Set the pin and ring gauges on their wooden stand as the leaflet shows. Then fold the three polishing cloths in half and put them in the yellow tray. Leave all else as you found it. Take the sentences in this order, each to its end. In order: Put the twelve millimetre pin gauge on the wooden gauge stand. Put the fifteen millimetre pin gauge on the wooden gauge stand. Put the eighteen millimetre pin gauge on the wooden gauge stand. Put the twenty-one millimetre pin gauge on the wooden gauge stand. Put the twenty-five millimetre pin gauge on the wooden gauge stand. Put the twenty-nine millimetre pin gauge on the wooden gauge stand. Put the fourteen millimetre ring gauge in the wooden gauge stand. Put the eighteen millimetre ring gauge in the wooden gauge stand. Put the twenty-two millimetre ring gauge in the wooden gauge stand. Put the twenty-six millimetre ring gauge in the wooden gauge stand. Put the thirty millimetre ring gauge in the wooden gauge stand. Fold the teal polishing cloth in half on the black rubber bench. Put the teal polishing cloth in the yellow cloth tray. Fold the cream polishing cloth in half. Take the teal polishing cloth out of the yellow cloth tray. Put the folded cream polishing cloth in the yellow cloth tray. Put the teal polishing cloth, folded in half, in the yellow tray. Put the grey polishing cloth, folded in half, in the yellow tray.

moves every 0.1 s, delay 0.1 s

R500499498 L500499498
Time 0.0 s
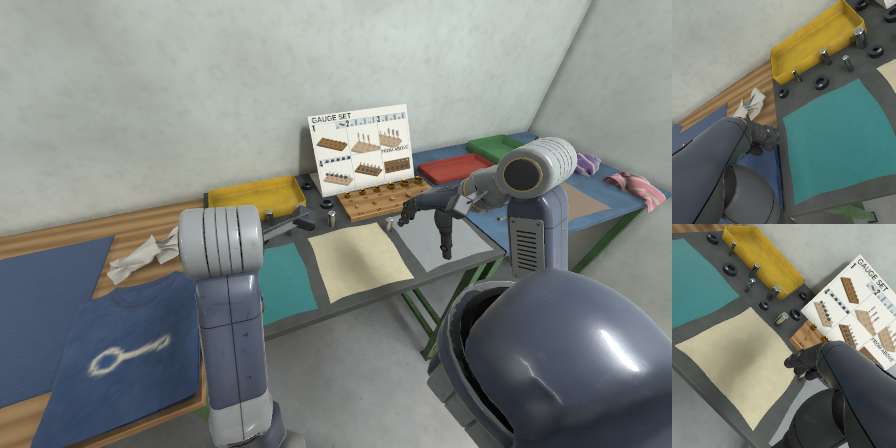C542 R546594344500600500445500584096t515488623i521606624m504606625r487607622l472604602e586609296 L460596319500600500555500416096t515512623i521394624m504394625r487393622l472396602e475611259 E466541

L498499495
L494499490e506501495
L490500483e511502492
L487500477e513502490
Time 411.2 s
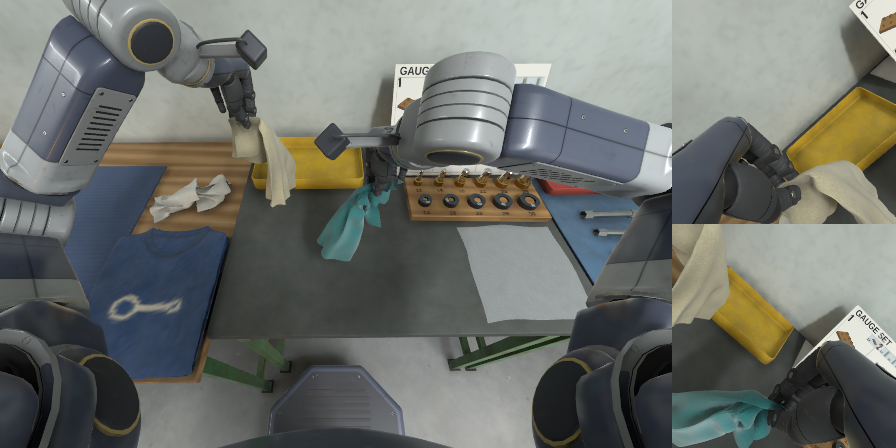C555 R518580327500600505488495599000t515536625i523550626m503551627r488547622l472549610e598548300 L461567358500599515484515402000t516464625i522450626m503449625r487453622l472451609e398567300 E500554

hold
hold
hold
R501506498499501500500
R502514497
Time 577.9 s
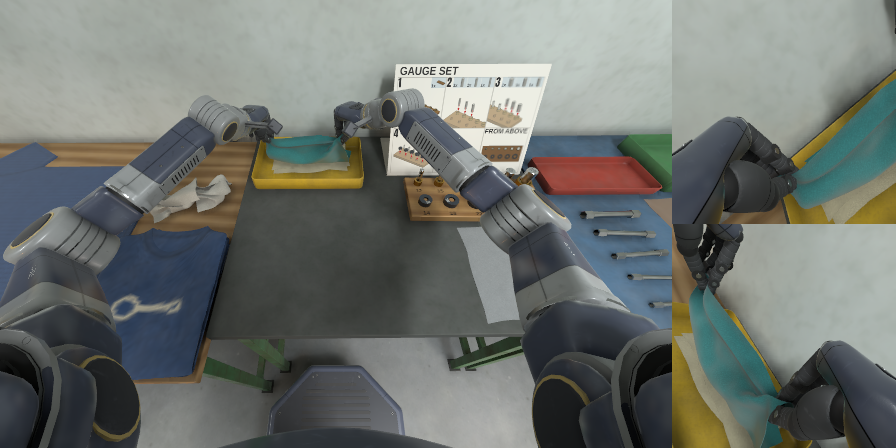C555 R505612402481595524443470576000t515539626i517549625m504547625r487547622l472549609e575584308 L455612401504595530485530406000t516452623i524446627m504452625r488453622l472451610e401582298 E500554

hold
hold
hold
hold
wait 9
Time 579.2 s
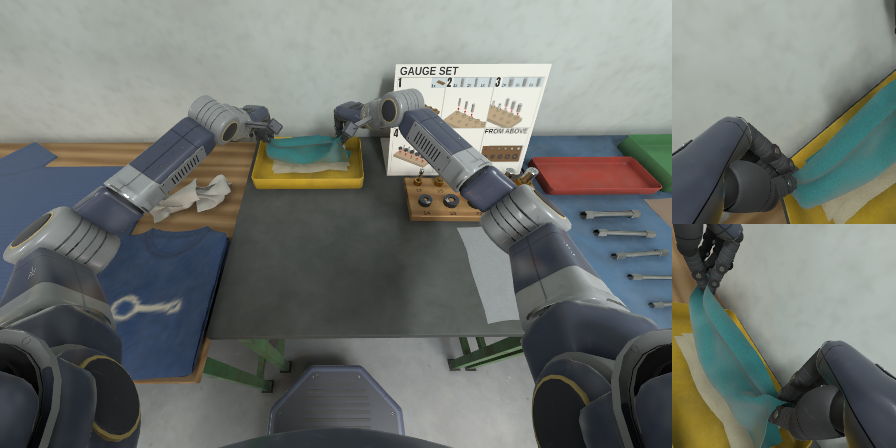C555 R505612402481595524443470576000t515539626i517549625m504547625r487547622l472549609e575584308 L455612401504595530485530406000t516452623i524446627m504452625r488453622l472451610e401582298 E500554

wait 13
R501501496500499499500 L501501497
R501502494499499499500 L502503495499500500500
R502503492499499499500 L502504492498500500500
R502504490499499499500 L502505491498500500500
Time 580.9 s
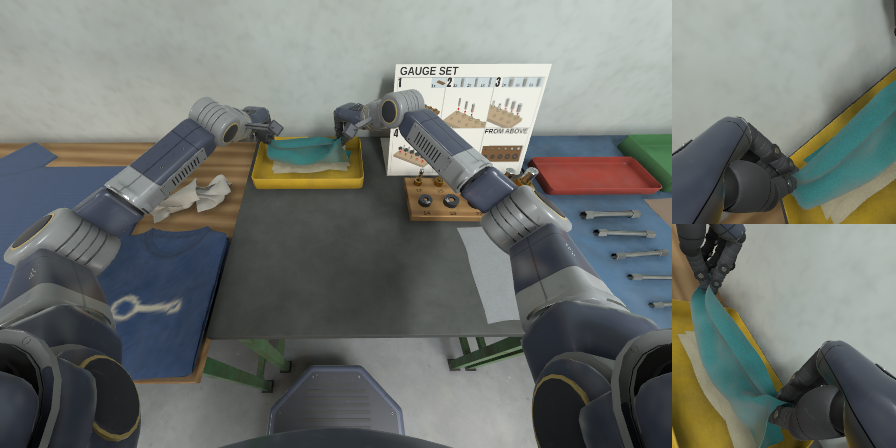C555 R505613401482596523442471576000t515539626i517549625m504547625r487547622l472549609e575584307 L455612400505596529485529406000t516452623i524446627m504452625r488453622l472451610e401583298 E500554

R502505488498499499500 L502506491498500501500
R502506488498499499500 L502507492497500501500
R502507490499499499500 L503508496
R503507492499499499500 L504508501500500500500
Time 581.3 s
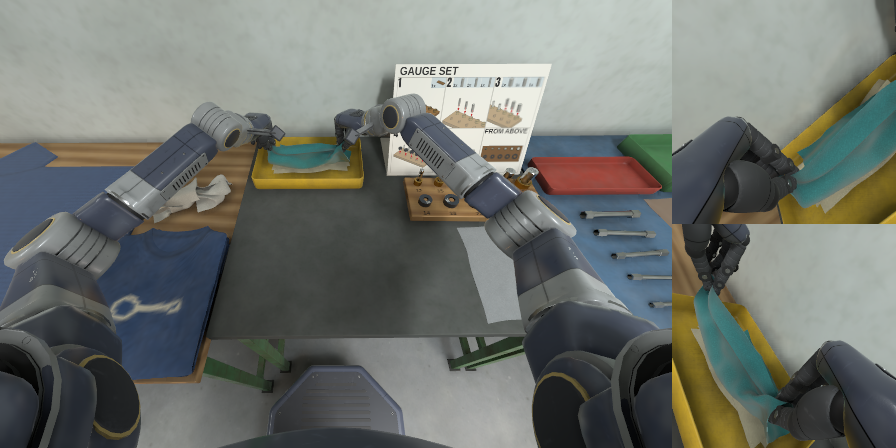C555 R506616397483596521441473576000t515539626i517549625m504547625r487547622l472549609e577586306 L456615397504597526485526405000t516452623i524446627m504452625r488453622l472451610e401584297 E500554

R503507497500501500500 L503508505502500500500
R503508502501502500500 L503507507502500500500
R503508506502503501500 L502506509502500500500
R503506509502503501500 L501505510502500500500
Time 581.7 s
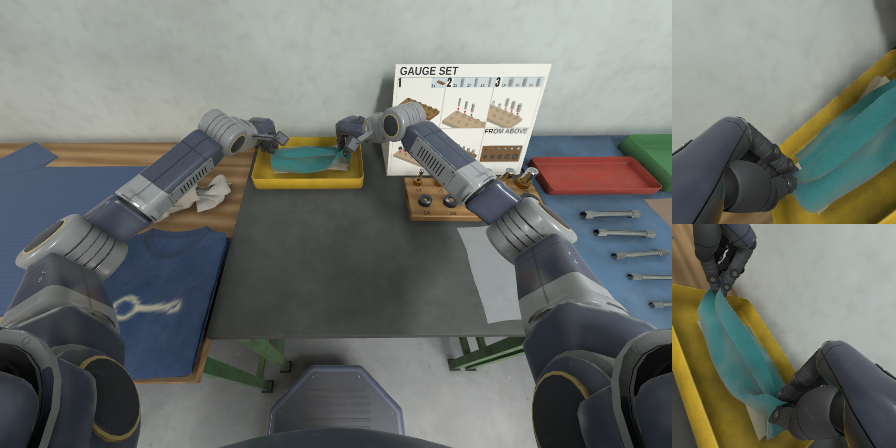C555 R507619396484596521441474577000t515539626i517549625m504547625r487547622l472549609e578588305 L457619399504596527485527405000t516452623i524446627m504452625r488453622l472451610e403586298 E500554

R502505510502504501500 L501504511503500500500
R502504510502504501500 L502504511
R502505510502503502500 L501504510502500499500
R502505510502503502500 L501503510503500499500e507498507
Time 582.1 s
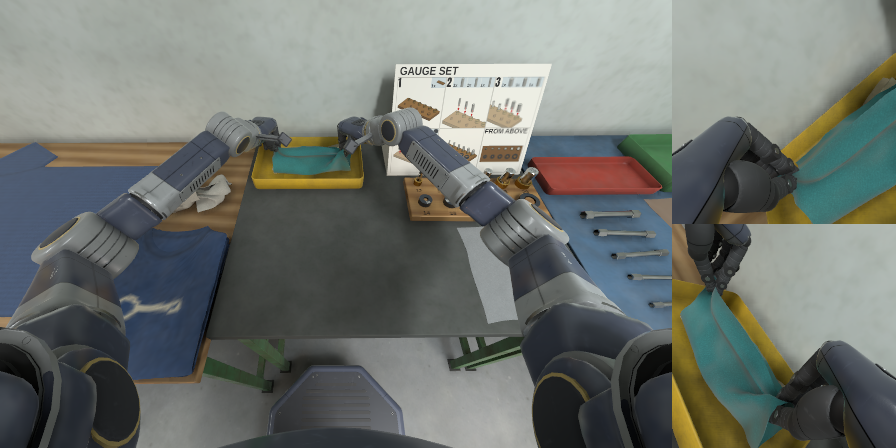C555 R508622401483596524446470579000t515539626i517549625m504547625r487547622l472549609e576589305 L458622404504595529485530406000t516453623i524446627m504452625r488453622l472451610e406587299 E500554

R502505509502504501500 L501504510503500500500
R502505509503504501500e495498503 L501504511503500500500
R502506509503503501500 L501505510
R502505510502503501500 L501505510502500500500
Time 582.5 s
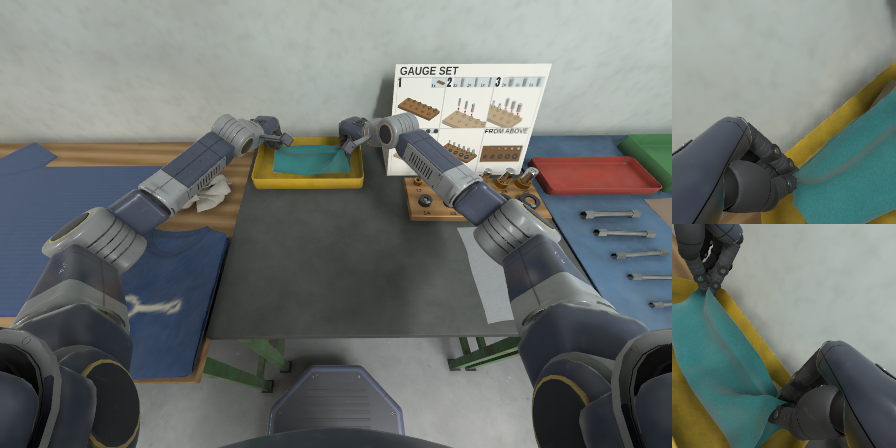C555 R509625406483594528451467581000t515539626i517549625m504547625r487547622l472549609e574589305 L458624410505594533485533407000t516453623i524446627m504452625r488453622l472451610e409586301 E500554

R502506509502503501500 L501505510503500500500
R501506509503503501500 L501506510503500500500
R501506509502503501500 L501506509503500500500
R501506509502503502500 L501505509503499500500
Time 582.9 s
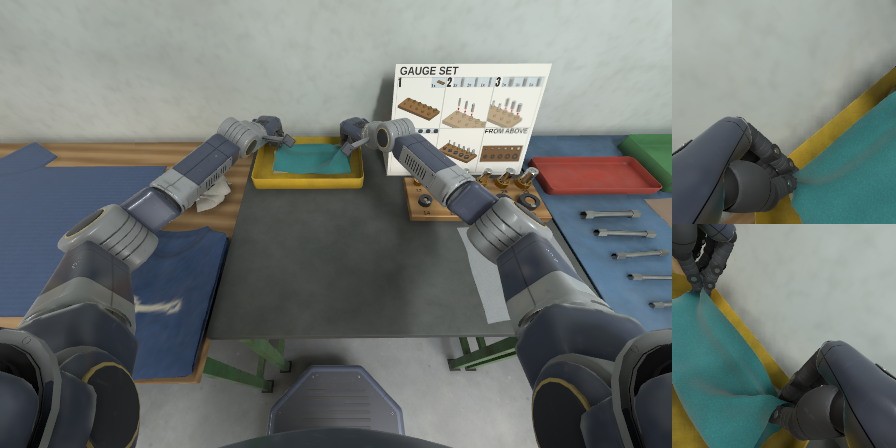C555 R509628411482593532455463581000t515539626i517549625m504547625r487547622l472549609e571590306 L459626415506593536485536408000t516453623i524446627m504452625r488453622l472451610e413587303 E500554

R501506509503503502500 L501505510503499499500
R502506509503504501500 L501506510503500499500
R501505508503503501500 L500506508503500500500
R501505507503503501500 L500505507503500500500
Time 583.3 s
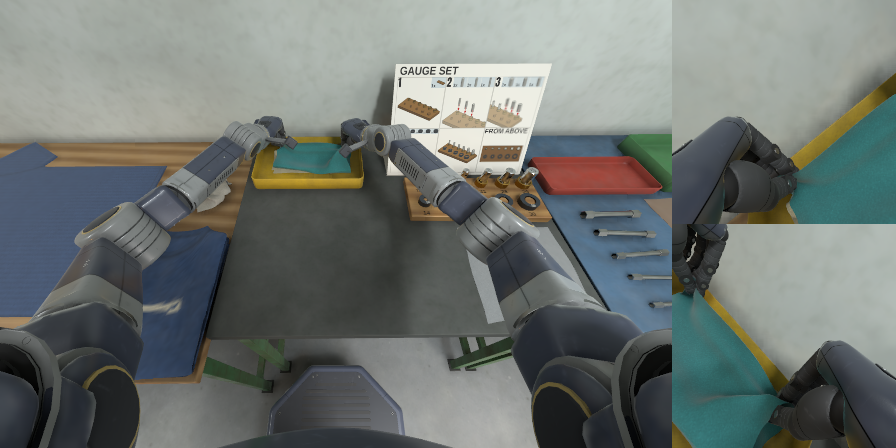C555 R509631416482592536460460582000t515539626i517549625m504547625r487547622l472549609e566590307 L459629420506592540486540410000t516453623i523446627m504452625r488453622l472451610e417588305 E500554

R501504505502503501500 L501504505503500500500
R501502503 L501503504
R501500500501501500500
hold
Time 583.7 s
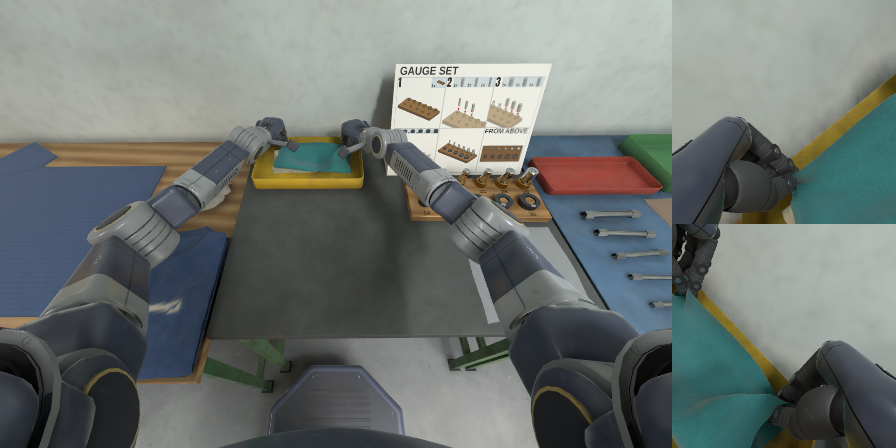C555 R510633419482590539463457582000t515539626i517549625m504547625r487547622l472549609e563590308 L459632423506590543486543411000t516453623i523446627m504452625r488453622l472451610e420588306 E500554

hold
hold
R500499498
hold
hold
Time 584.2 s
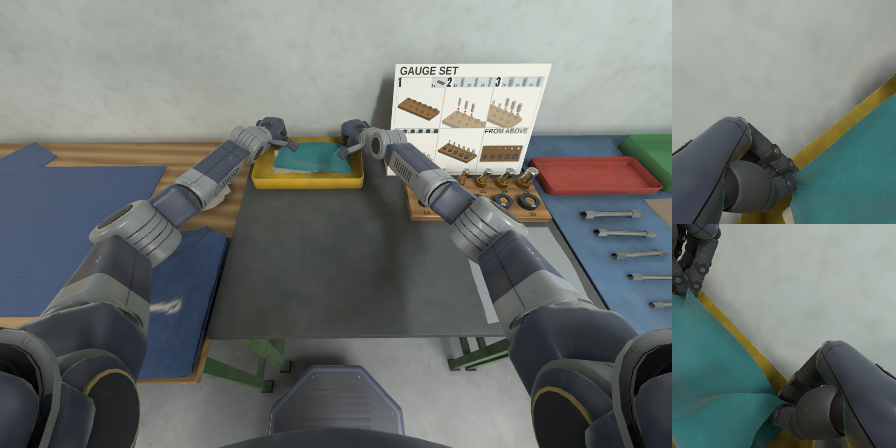C555 R510633419482590540464457582000t515539626i517549625m504547625r487547622l472549609e563591308 L459632423506590543486543411000t516453623i523446627m504452625r488453622l472451610e420588306 E500554

L500499498
hold
R501498498501500500500 L500499499501500500500
R501499499 L500500500
R501500500502500501500 L500501501502500499500
R501500501 L500500502503500499500
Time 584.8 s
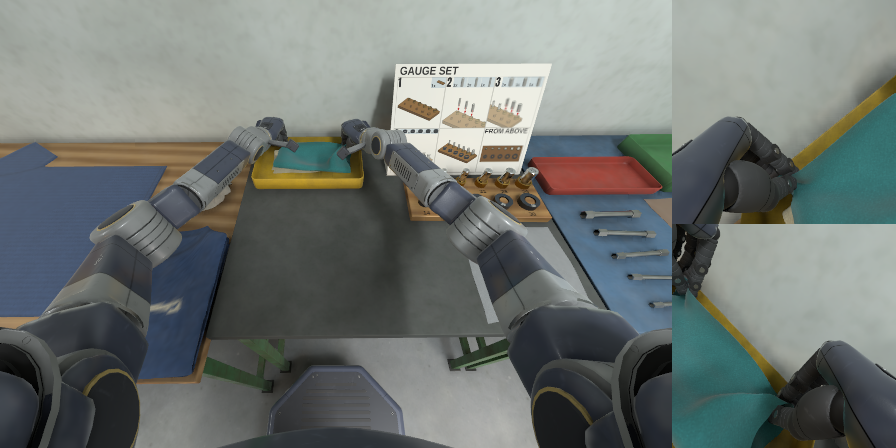C555 R510633420482590540463456582000t515539626i517549625m504547625r487547622l472549609e563591308 L459632424507590544486544411000t516453623i523446627m504452625r488453622l472451610e420589306 E500554

R501501501503500501500 L500501502503500500500
R501500501503500501500 L500501503503500500500
R501501501503500501500 L501501502503500500500
R501501500502500501500 L500500501
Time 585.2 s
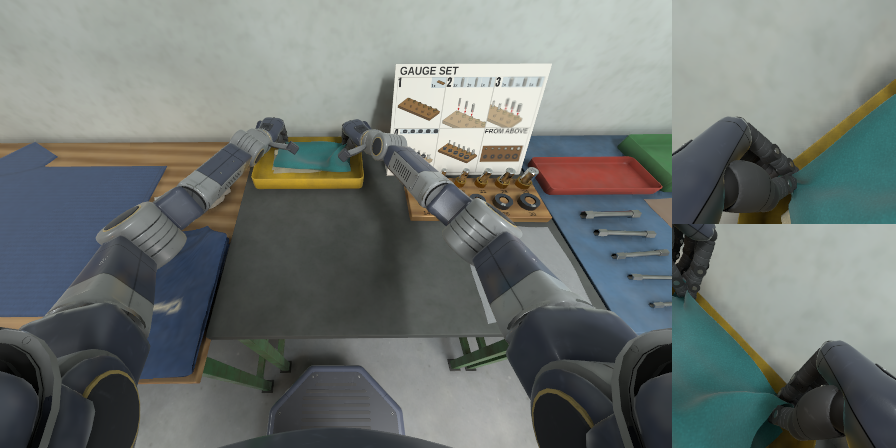C555 R510634422481588544464452580000t515539626i517549625m504547625r487547622l472549609e561592307 L459633426508588547486548413000t516453623i523446627m504452625r488453622l472451610e422590306 E500554

R501500499 L500500500501500500500
hold
L500499499501500500500
R501498497501500500500
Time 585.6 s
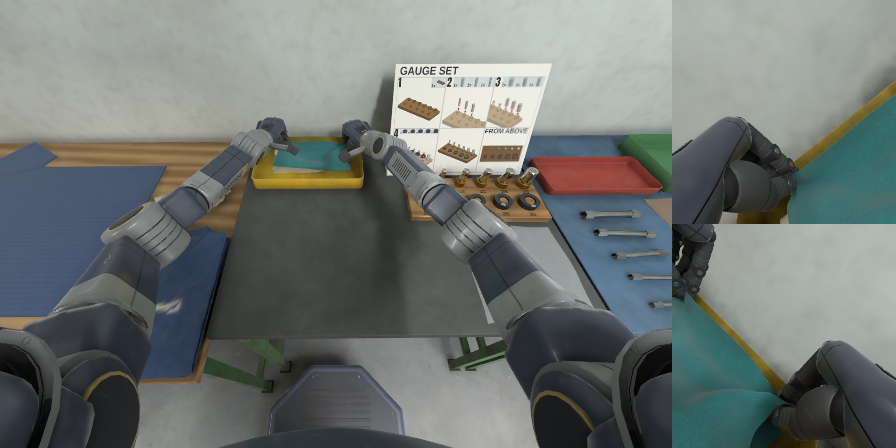C555 R510634423480587545465451579000t515539626i517549625m504547625r487547622l472549609e559592307 L459633427508587549486549414000t516453623i523446627m504452625r488453622l472451610e423590307 E500554

hold
hold
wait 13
Rt502524490i502488495m500495497l500501500 L500498497t501485493i496515494m501505497
Rt501513494i502496498m500503499r500507501l499506501 Lt500495497i497506497m500498499r499494500l499495500
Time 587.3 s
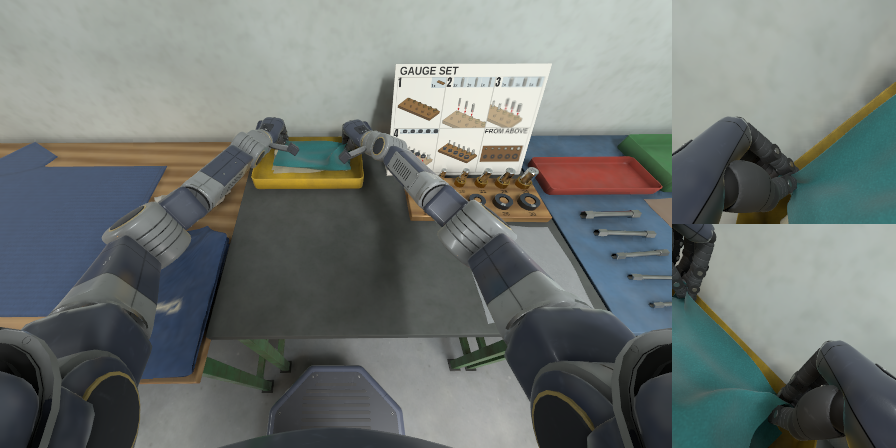C555 R510634423480587546465450579000t515539626i517549625m504547625r487547622l472549609e559592307 L459633427508587549486550415000t516453623i523446627m504452625r488453622l472451610e423590307 E500554

R501498498t500497498i503512502m500516501r500513501l499512501 L500498498t500511500i498492500m500487500r499487500l498483501
R501497498t499489499i502518501m500518501r500515500l500517501 L500497498501500500500t500521502i500487500m500479503r500483501l499481501
R500497498501500501500t500486500i502518501m500517500r501510499l501512500 Lt499523502i499486499m500482501r501489500l501488500
R500497498i501510499m500508499r501509499 L502497497i500493499r500491499l501494499
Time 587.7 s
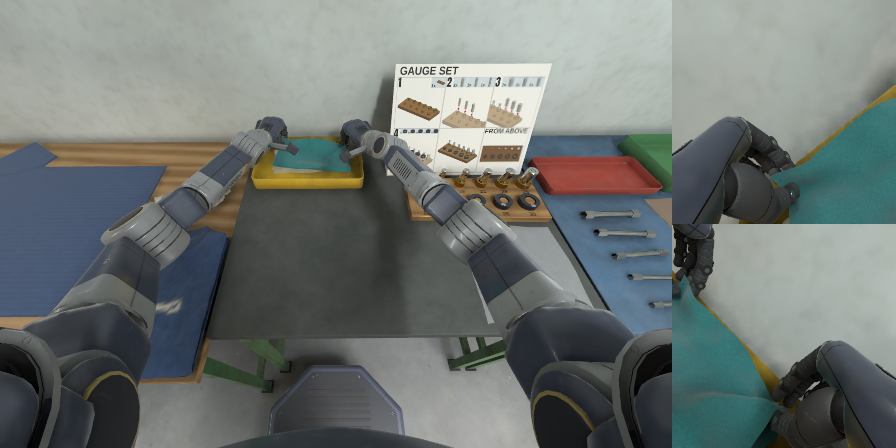C555 R511634423480587546465450579014t515533624i520562626m504562626r487561622l471564610e559592307 L459632427508586550486551415015t516466624i521436627m504436626r487438622l471434611e423590306 E500554

R500497497t500496500i501503499r500506500l501505499 Lt500504500i500499499r500495499l502497499
R500497498501500500500i500499499 L501498498501500499500m500501500
R501497498 L501498498t500499500m500501500
L501498498
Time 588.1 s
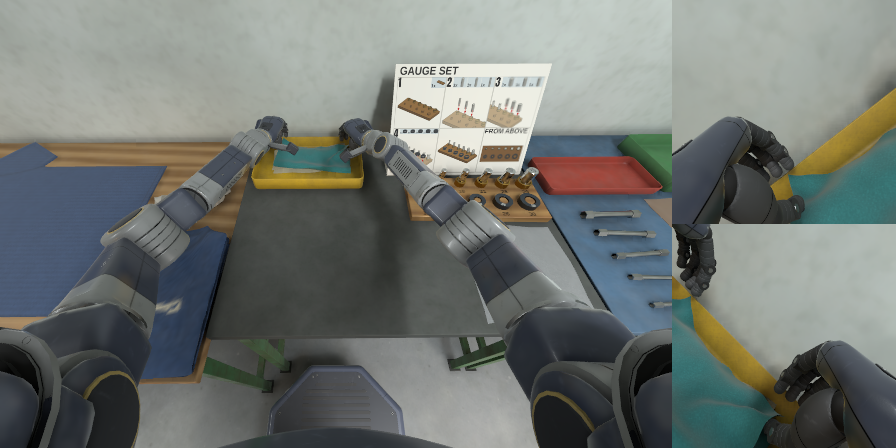C555 R511633424479586547465448578027t515526624i521568625m504568625r487568622l472570609e559592307 L459632427508586551487551415027t515474625i521432626m504432625r487432621l473430609e423591306 E500554

hold
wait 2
L501499497
L501498497
L501499497
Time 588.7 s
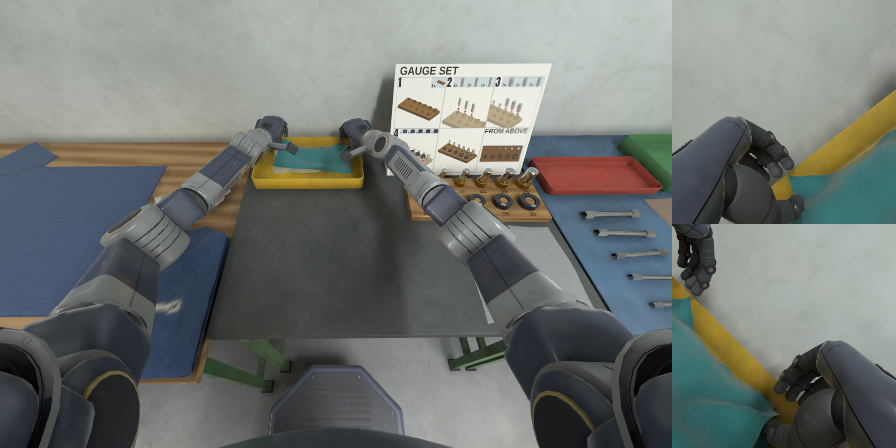C555 R511633424479586547465448578027t515526624i521567625m504568625r487568622l472570609e559593307 L459631427508586551486551415026t515474624i521432626m504433625r488432621l473430609e422591306 E500554

hold
hold
hold
R502493498 L501493497
R504487498499500500500 L501487495499500501500
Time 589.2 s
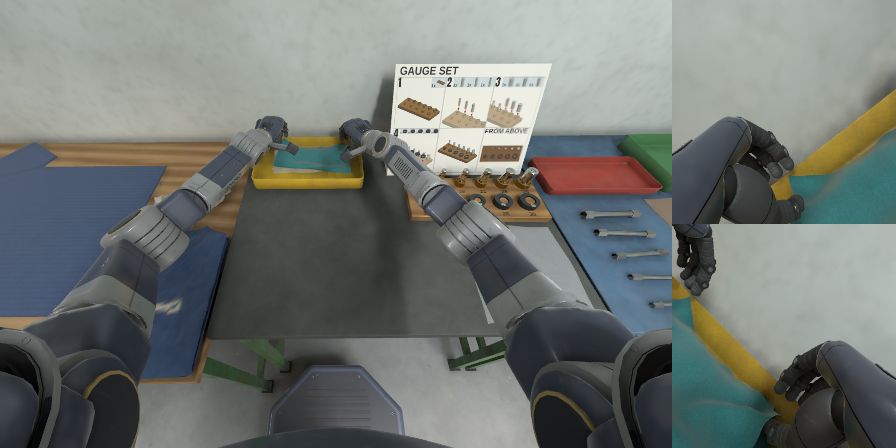C555 R511633424479586547465448578027t515526624i521567625m504568625r487568622l472570609e559593307 L459631427508586551486551415026t515474624i521432626m504433625r488432621l473430609e422591306 E500554

R505481495498501500500 L501482492
R506478492498501499500 L502479489498500500500e490494499
R505478486497502499500e523491500 L504479485497500500500e488493498
R504480480497503499500t500496500i500505500m500504500r500505500l500504500e525495497 L505480481497500501500t500504500i500496500m500496500r500496500l500496500e487495496
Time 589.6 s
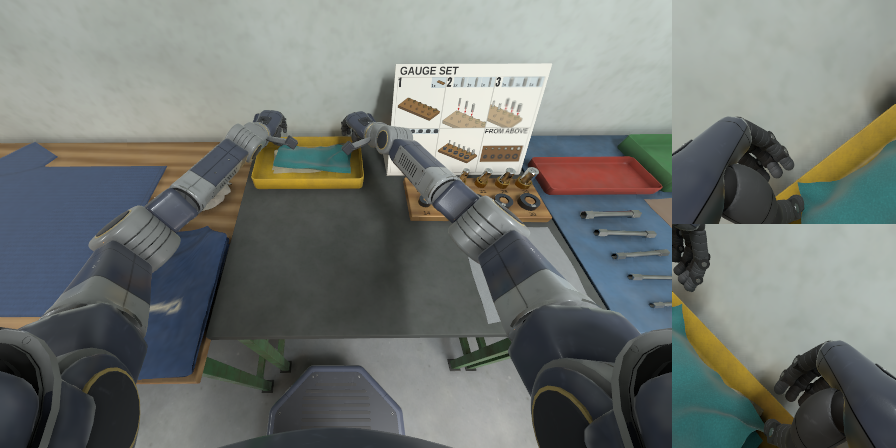C555 R513627423480587545465450580027t515526624i521567625m504568625r487568622l472570609e565590308 L460625424508587549486550414026t515474624i521433626m504433625r488432621l473430609e418590305 E500554

R505480477497504499500t500488500i500512500m500512500r500512500l500512500 L506481478497500501500t500512500i500488500m500488500r500488500l500488500e488497495
R505480477496504499500l500511500 L506481478496500500500e489496496
R504480478496504499500 L506482477496500500500e490495497
R504482478496504499500 L505483477496500501500
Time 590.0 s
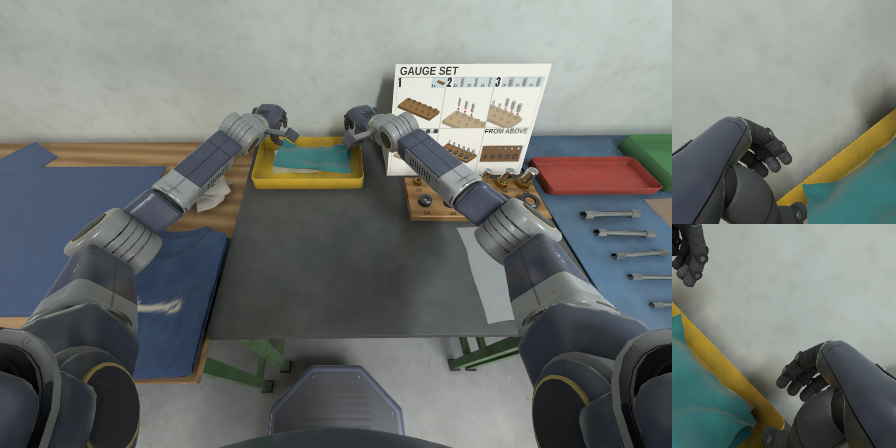C555 R515618414484589542469455584046t515517624i521577625m504577625r487578622l472580609e575589305 L462616415507589545486545412045t515483624i521423626m504423625r487422622l473420610e412588302 E500554

R505483478496503499500 L506483477496500501500
R506484477497503498500 L507485477496500500500
R506486476497503498500 L507487476496500500500
R506488475496503499500 L507489475496500501500
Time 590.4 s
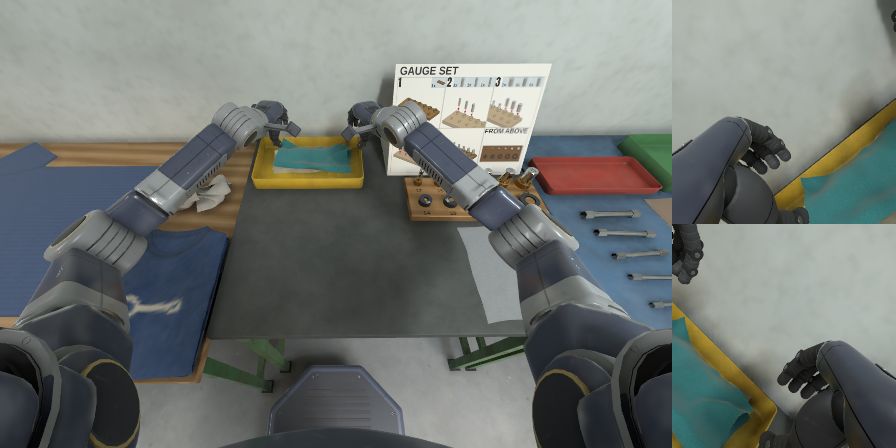C555 R517611404488591539473460587050t515514624i521579625m504580625r487580622l472582609e580590302 L464610405506592540486540410050t515486624i521421626m504421625r487420621l473418609e408587300 E500554

R507490475496502499500 L507491474496500501500
R507492474496502499500e511499495 L508493474496500500500e494496497
R507494473496502499500e511499494 L509494473496500500500
R507494473496502499500e510500494 L508494473496500501500
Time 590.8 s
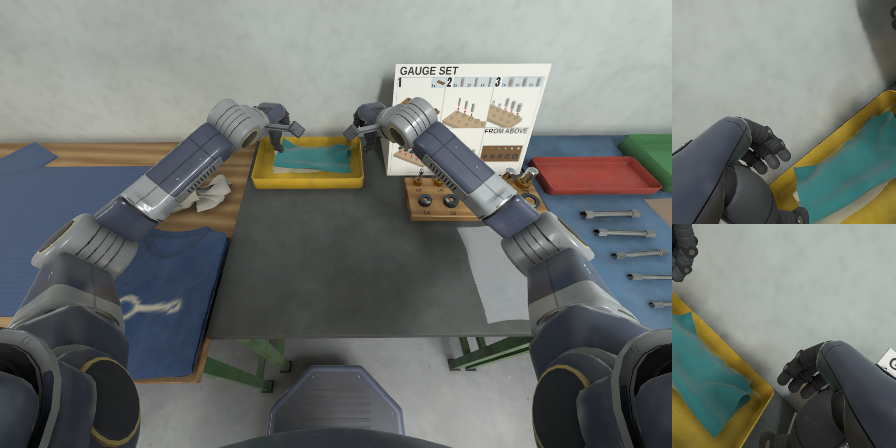C555 R520606393491594534476465590051t515514624i521579625m504580625r487580622l472582609e585591299 L467606394505594535486535407050t515486624i521421626m504421625r487420621l473418609e405587299 E500554

R507494473496503499500 L508495473496501501500
R507494473496503499500 L508495473496501501500
R508494473496502499500 L508494473496500500500
R508494473496502499500 L509494473496500500500
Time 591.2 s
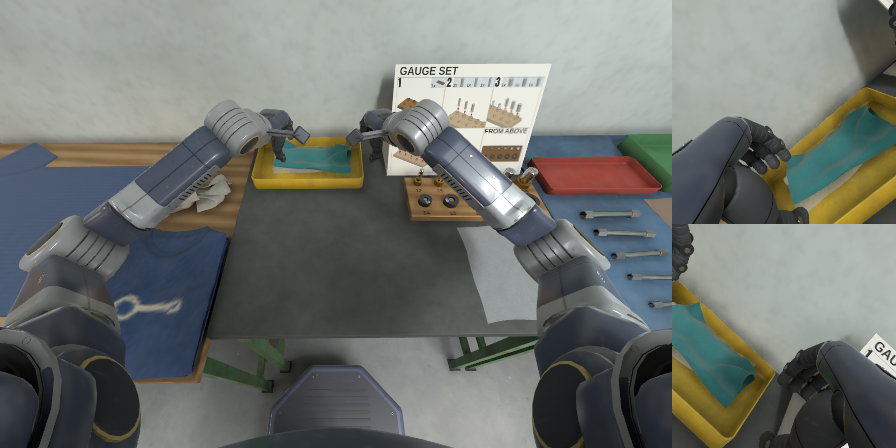C555 R523604382493595529479470593051t515514624i521579625m504580625r487580622l472582609e590592296 L470604382504595530485530406050t515486624i521421626m504421625r487420621l473418609e403586297 E500554

R508493473496502499500e508497496 L509495473496500501500
R508493473496502499500e508496496 L508495473496500501500
R507494475496502499500e506497497 L507495475496500501500
R506495477497502499500e505499497 L506495477497500501500
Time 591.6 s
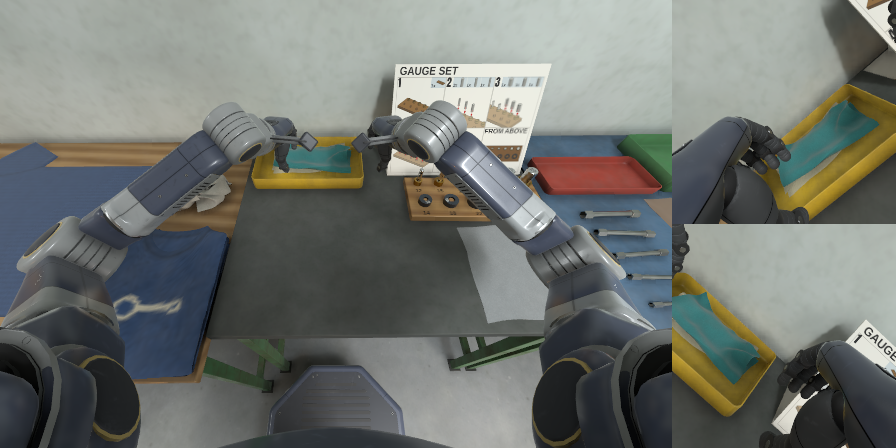C555 R526602370495597524482475595051t515514624i521579625m504580625r487580622l472582609e593592293 L473602370504597524485524404050t515486624i521421626m504421625r487420621l473418609e402586297 E500554

R505496482497502499500 L506496481497500500500
R504497487 L504496486498500500500e500495502
R502498492 L502498493
hold
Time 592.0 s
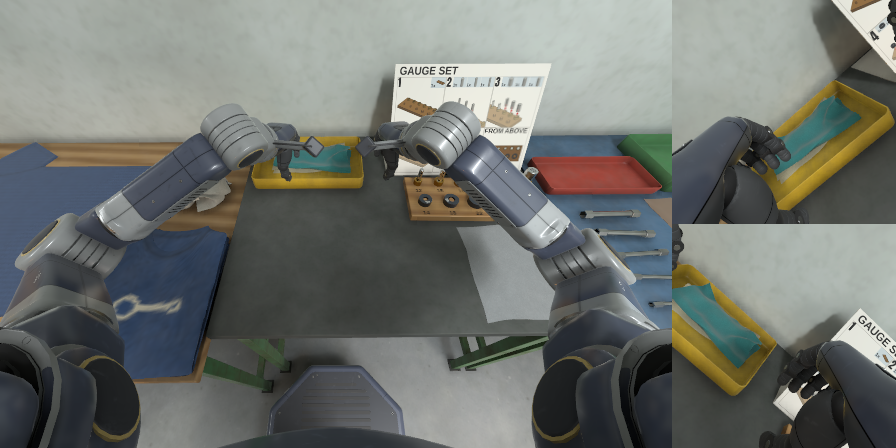C555 R528600362497598521485479597051t515514624i521579625m504580625r487580622l472582609e595592292 L476600362503598520485521403050t515486624i521421626m504421625r487420621l473418609e402585298 E500554

hold
L500499499
hold
B500494500
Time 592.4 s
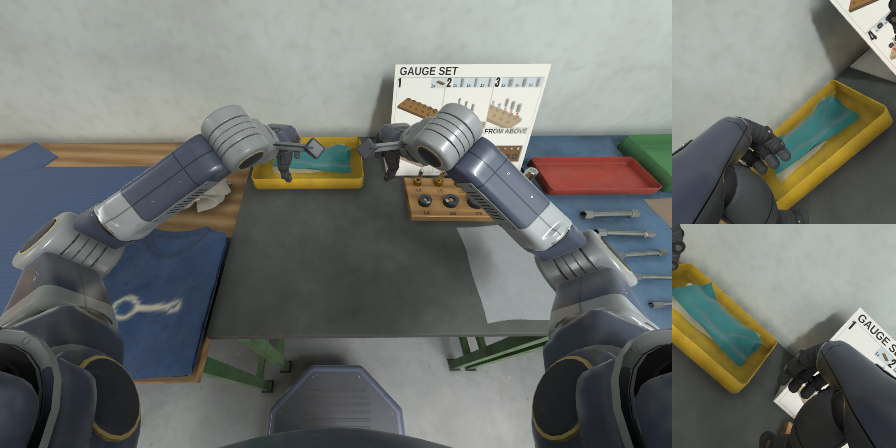C555 R528600361497598520485480597051t515514624i521579625m504580625r487580622l472582609e596592292 L476600362503598520485520403050t515486624i521421626m504421625r487420621l473418609e402585298 E500554

B499485500
B499474499
B499463499
B498454499
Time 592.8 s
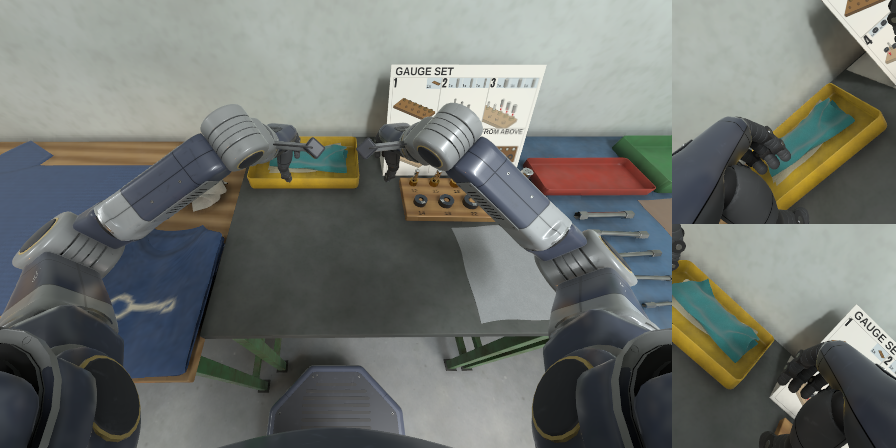C555 R529600361497598520484480597051t515514624i521579625m504580625r487580622l472582609e598592291 L476600362503598520485520403050t515486624i521421626m504421625r487420621l473418609e404584298 E500554

B498447498
B498441498
B498437499
B497436499
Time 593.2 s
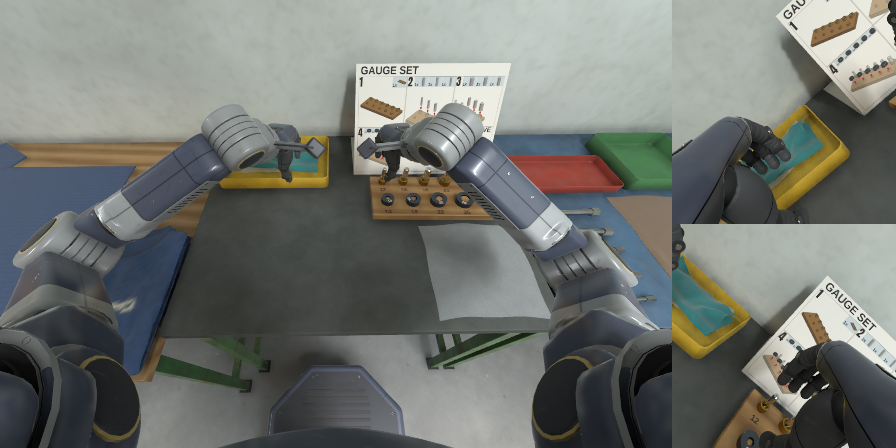C555 R529600361497598520485480597051t515514624i521579625m504580625r487580622l472582609e596592292 L476600362503598520485520403050t515486624i521421626m504421625r487420621l473418609e403584298 E500554

B497436498
B497437498
B498441498
B498446498
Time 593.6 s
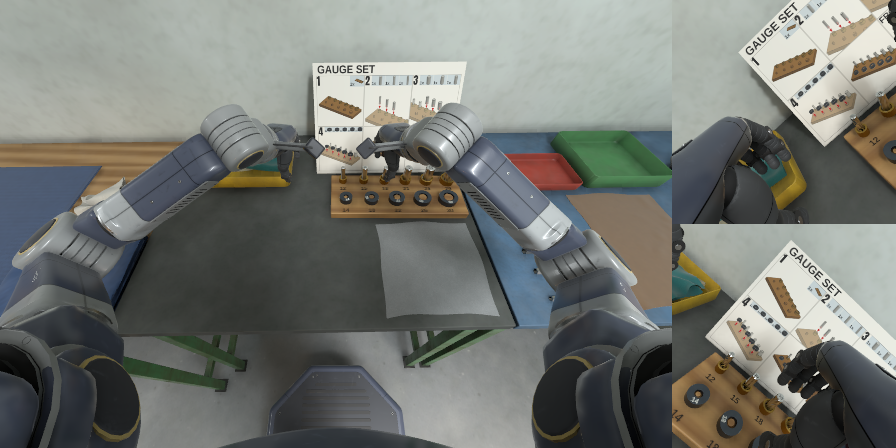C555 R528600361497598520485480597051t515514624i521579625m504580625r487580622l472582609e595592292 L476600362503598520485520403050t515486624i521421626m504421625r487420621l473418609e402584298 E500554

B498453499
B498462499
B499472499
B499483499
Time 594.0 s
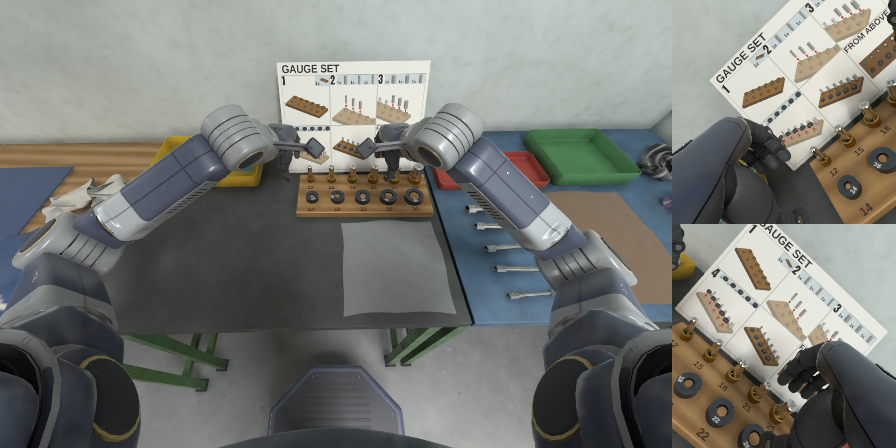C555 R528600361496598520485480597051t515514624i521579625m504580625r487580622l472582609e594592292 L475600362502598520485520403050t515486624i521421626m504421625r487420621l473418609e401584298 E500554

B500493500
hold
hold
hold
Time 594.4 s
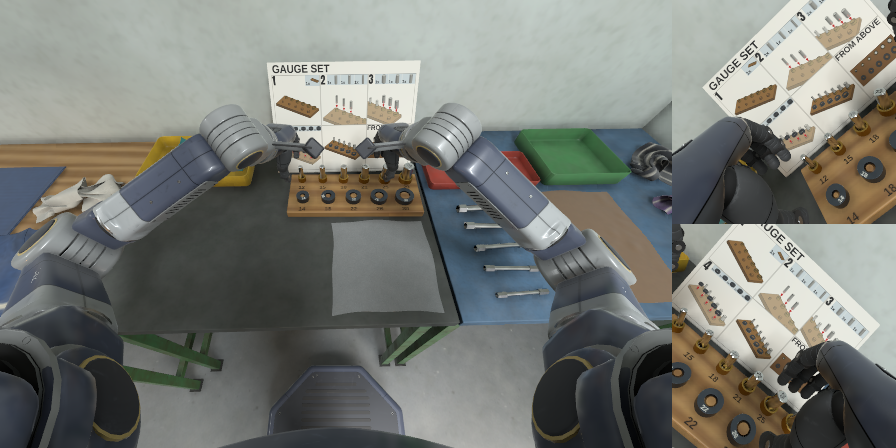C555 R528600361496598520485479597051t515514624i521579625m504580625r487580622l472582609e595592292 L475600362503598520485520403050t515486624i521421626m504421625r487420621l473418609e401585298 E500554

hold
hold
hold
hold
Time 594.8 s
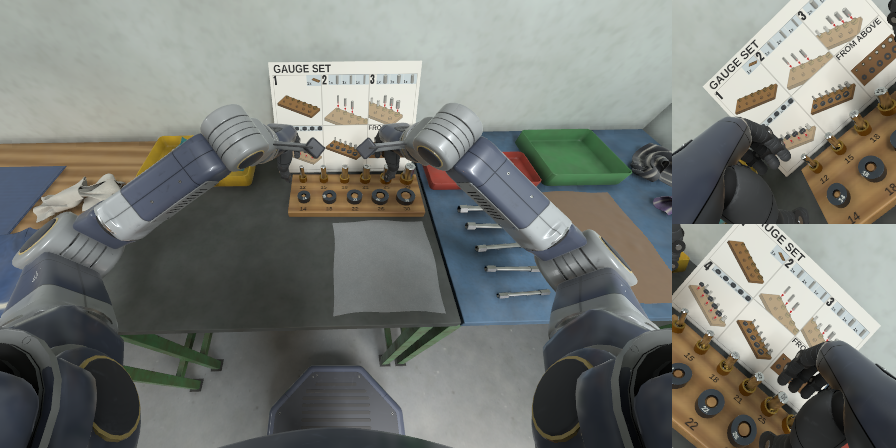C555 R528600361497598520485480597051t515514624i521579625m504580625r487580622l472582609e595592292 L476600362503598520485520403050t515486624i521421626m504421625r487420621l473418609e402584298 E500554

hold
R503501496t500492500i500508500m500508500r500509500l500508500 L503501496t500508500i500492500m500492500r500492500l500492500
R506502492499500500500t500483500i500517500m500517500r500517500l500512498 L506502492499500500500t500516500i500484500m500483500r500484500l500488498
R509504488498500500500t500484500i500516500m500516500r500516500l501511497 L510504488498500501500t500516500i500484500m500483500r500485500l500489497
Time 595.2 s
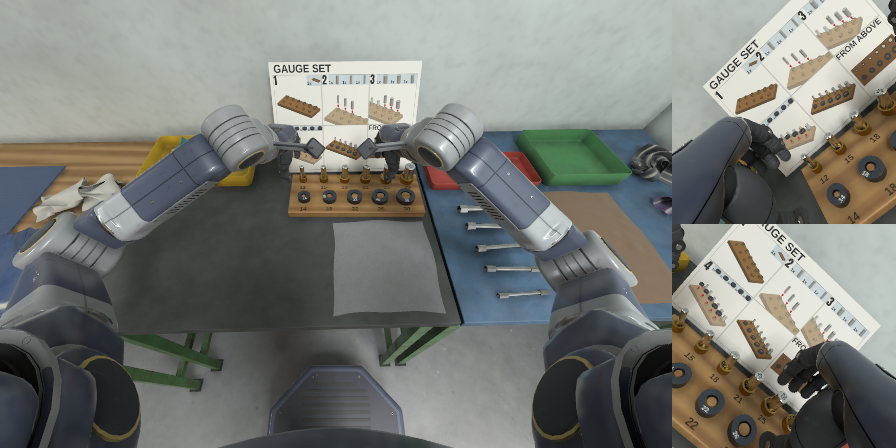C555 R529600361497598520485480597054t515513624i521581625m504581625r487582622l472585609e596592291 L476600361503598520485520403053t515487624i521419626m504419625r487418622l473416610e403585298 E500554

R512505485498500499500l500508497 L512505485498500501500m500490500r500490500l500492497
R513506484498500499500m500503500 L514506483498500500500
R514507483497500499500 L514507482497500500500
R514507482497500499500 L514507482497500501500
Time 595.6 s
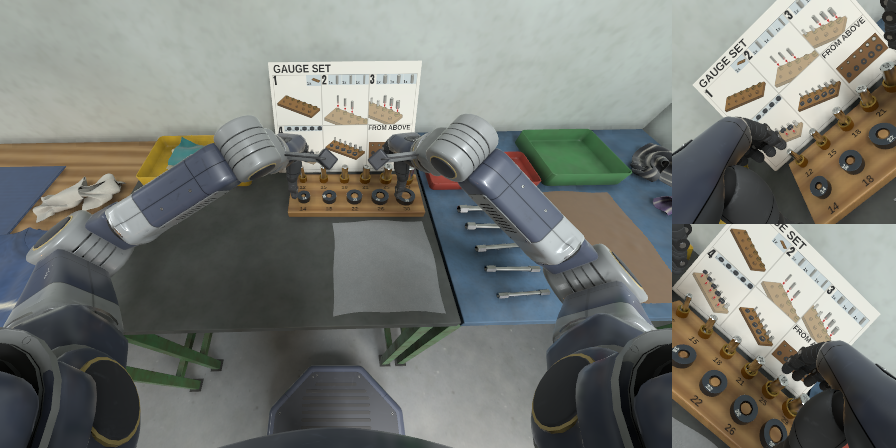C555 R533603355497598517484482597085t515497624i521597625m504597625r487597622l473596607e599595286 L481603356502598517485517403085t515503624i521403626m504403625r487402622l472403606e405586300 E500554

R514507482497500499500 L515507482497500501500
R515507482497500499500e510504484 L515507482497500500500e510500507
R514507482497500499500e510504483 L515507482497500500500
R513507482497501499500 L515507482497500501500
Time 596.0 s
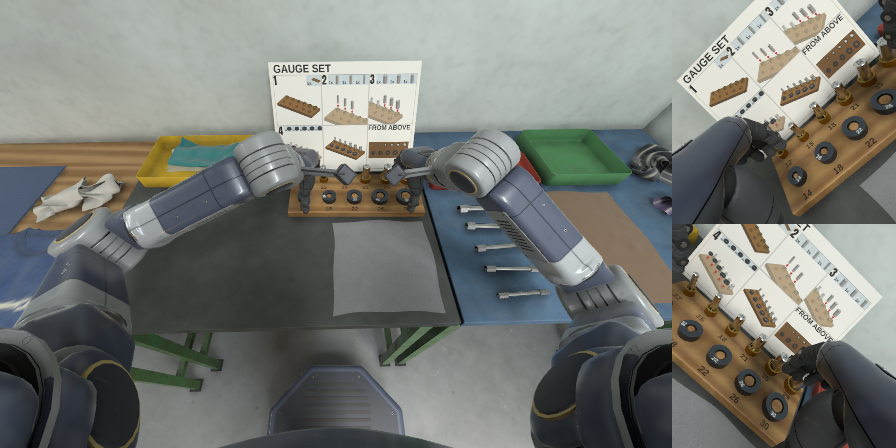C555 R540606347499599513484487598086t515496624i521597625m504597625r487597622l472597606e603598279 L487606348502599513485513402086t515503624i521403626m504403625r487402622l472402606e410587302 E500554

R514507483497501499500 L514507482497501501500
R513508484497500500500 L513509483497501500500
R512510484497500500500 L513510483497500500500
R511512484497500499500 L512511484
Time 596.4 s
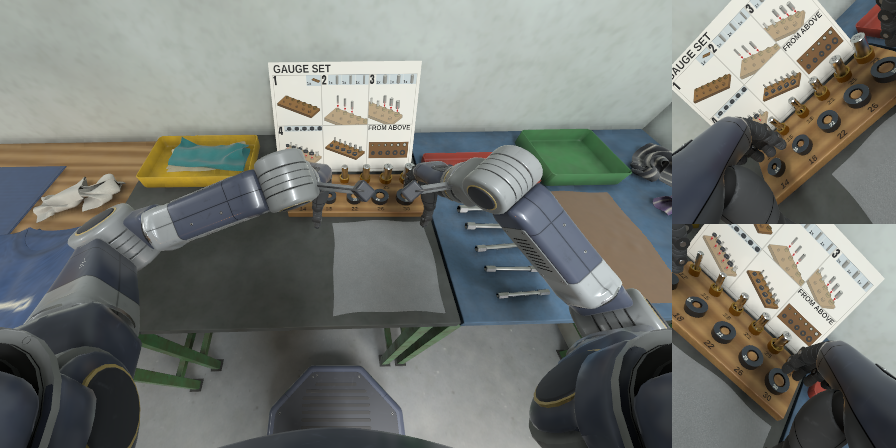C555 R546610340499600509485491598086t515496624i521597625m504597625r487597622l472597606e605601270 L493610340501600508484508402086t515503624i521403626m504403625r487402622l472402606e415588305 E500554

R510513484498500499500 L511512485498500501500
R509514485498500499500 L510514485
R508515486498500500500e501508477 L509516486498500500500e506507499
R507517487e500508476 L508518486e504507498
